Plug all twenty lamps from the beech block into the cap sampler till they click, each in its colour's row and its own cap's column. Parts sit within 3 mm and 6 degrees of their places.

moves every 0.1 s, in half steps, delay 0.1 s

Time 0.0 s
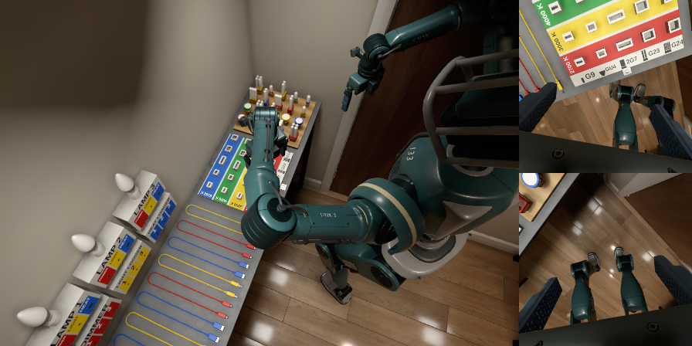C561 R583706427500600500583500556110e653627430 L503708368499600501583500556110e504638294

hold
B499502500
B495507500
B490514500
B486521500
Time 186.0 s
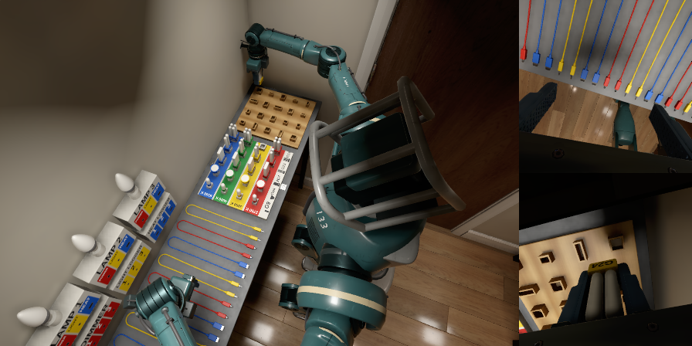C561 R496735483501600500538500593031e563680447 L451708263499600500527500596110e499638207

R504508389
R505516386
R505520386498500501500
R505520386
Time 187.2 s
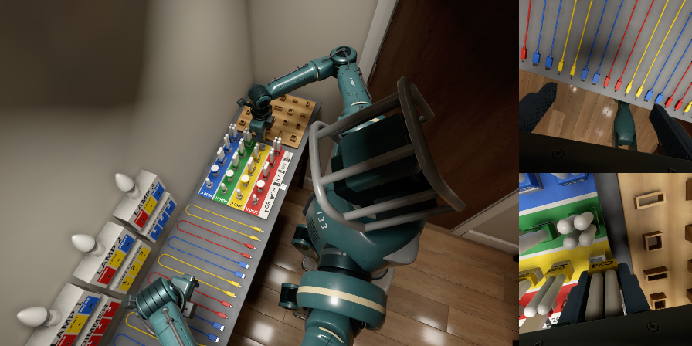C561 R499747418500600500538499593031e566683447 L451708263499600500527500596110e499639207

hold
hold
hold
R498500501
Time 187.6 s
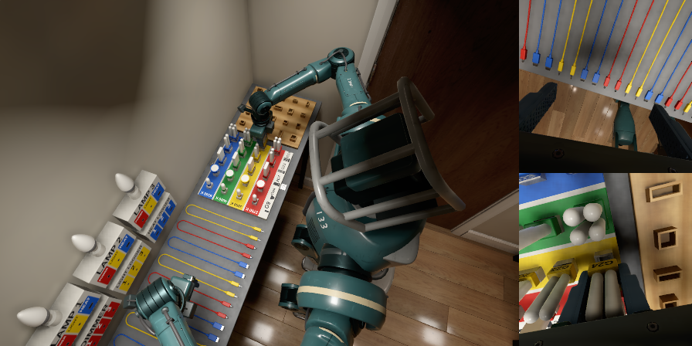C561 R499749417500600500538500593031e566683447 L451708263499600500527500596110e499639207

hold
R500504500
R500508500502500499500
R500514500
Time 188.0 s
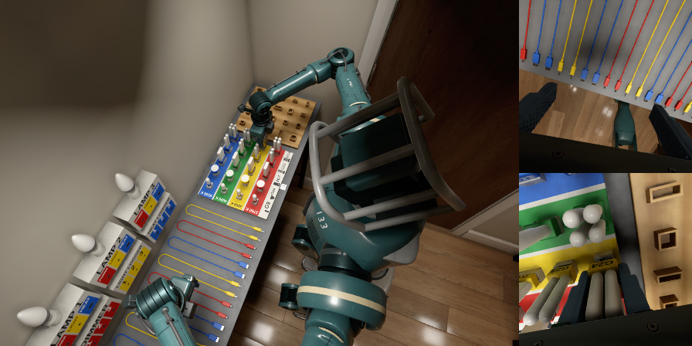C561 R499749417500600500538500593031e566683447 L451708263499600500527500596110e499639207

R500520500
R500524500
R499526498
R500530500
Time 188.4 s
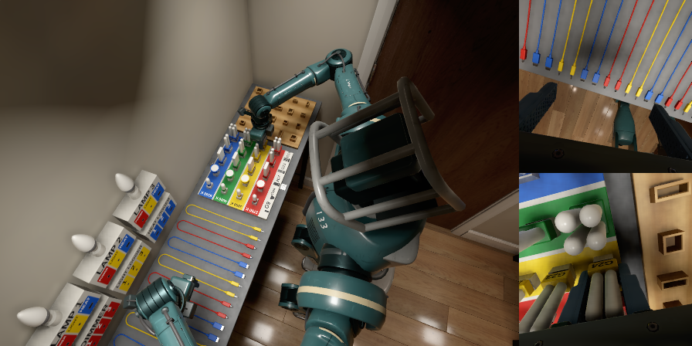C561 R499754417501600501538499593031e565685447 L451708263499600500527500596110e499639207

R500530500
R502528499
hold
R502530499
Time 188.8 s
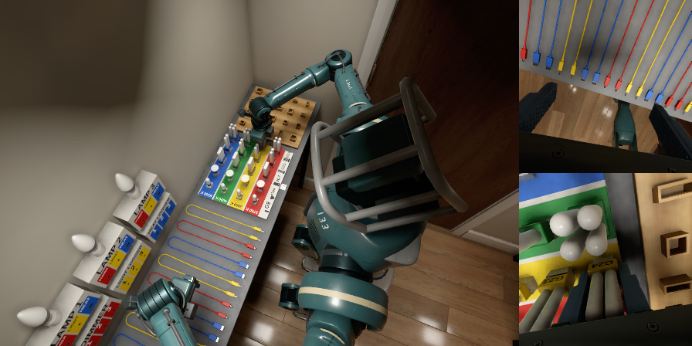C561 R499755417501600501538499593031e565685447 L451708262499600500527500596110e499639207

hold
R502526499
R502512499
R502500499
R502496499
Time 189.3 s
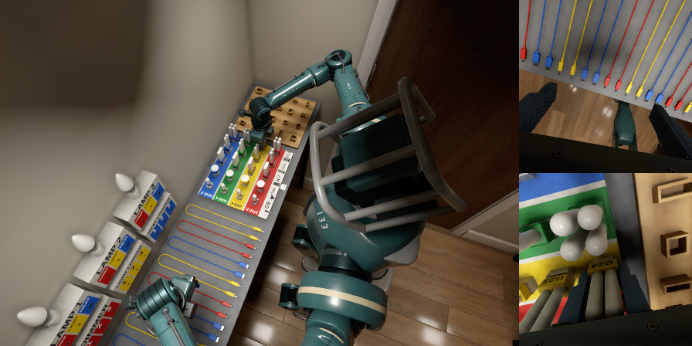C561 R499755417501600501538499593031e565685447 L451708263499600500527500596110e499639207

hold
hold
hold
R500496500500500500511
hold
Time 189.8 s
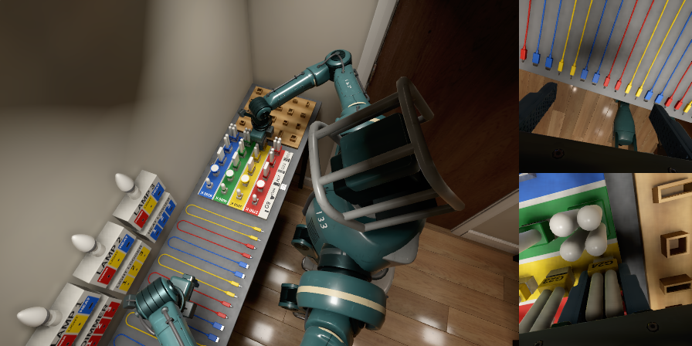C561 R499755417501600501538499593031e565685447 L451708263499600500527500596110e499639207

hold
R500498500
R500496500
R500472500
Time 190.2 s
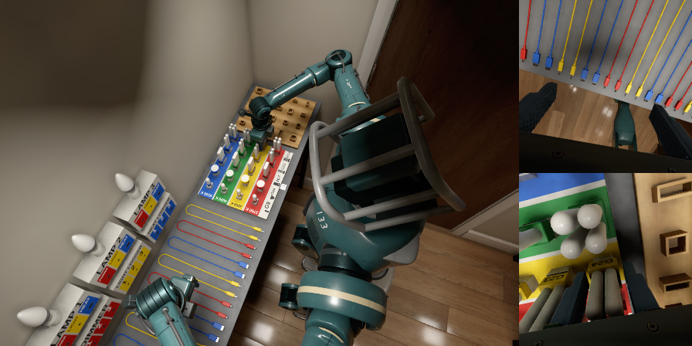C561 R499754417501600501538499593042e565685447 L451708263499600500527500596110e499639207

R500444500
R500420500
R501406502
R507402512e511472503
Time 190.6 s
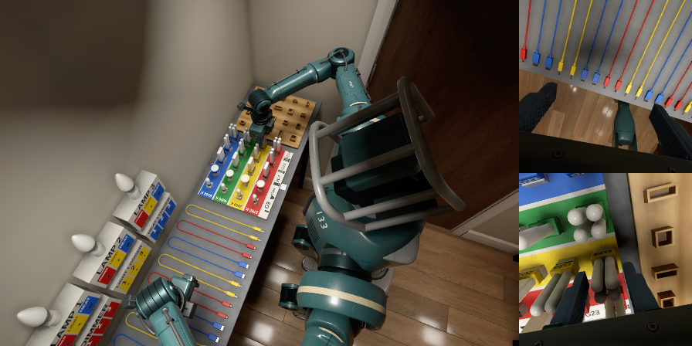C561 R499741417500600501538499593042e567681448 L451708263499600500527500596110e499639207

R515408526
R528432551
R538464573
R542490580
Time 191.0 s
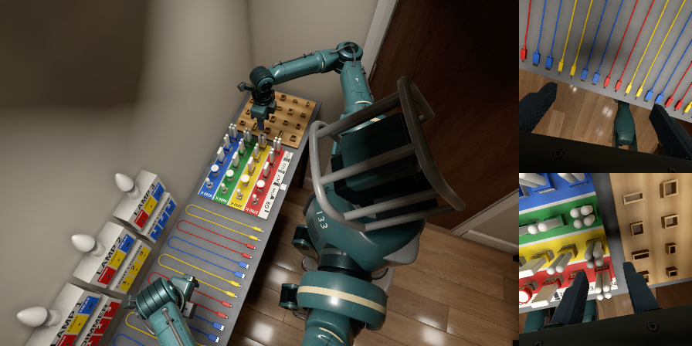C561 R503724425500600500538499593042e575678448 L451708263499600500527500596110e499638207

R538508573500500500500
R529516557
R522516541500500500500
R512510521
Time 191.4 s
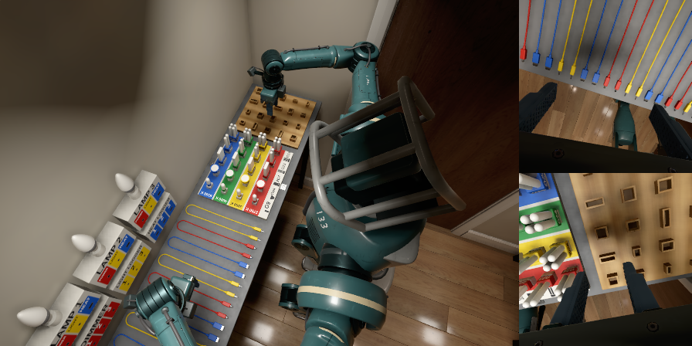C561 R510725438500600500538500593042e584678447 L451708263499600500527500596110e499638207

hold
hold
hold
hold
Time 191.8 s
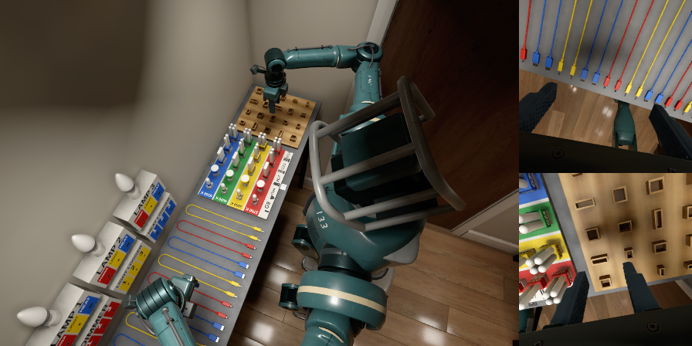C561 R512726440500600500538500593042e586678446 L451708263499600500527500596110e499638207

hold
hold
hold
hold
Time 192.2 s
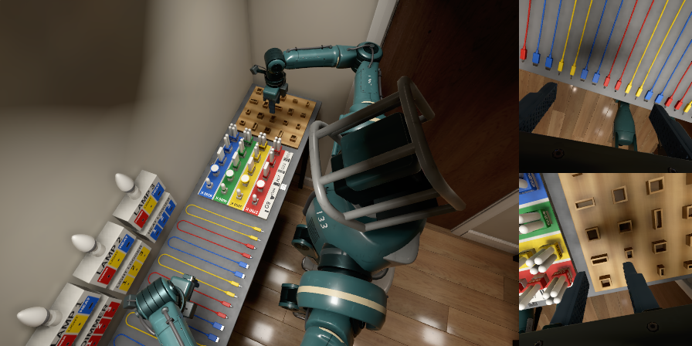C561 R511726440500600500538500593042e586678446 L451708263499600500527500596110e499638207

hold
hold
hold
hold
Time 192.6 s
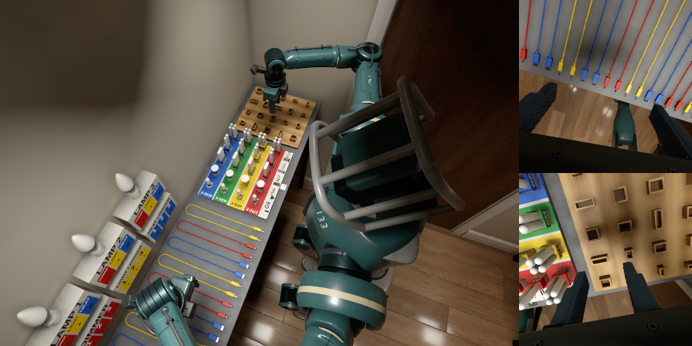C561 R511726440500600500538500593042e586678446 L451708263499600500527500596110e499638207

done
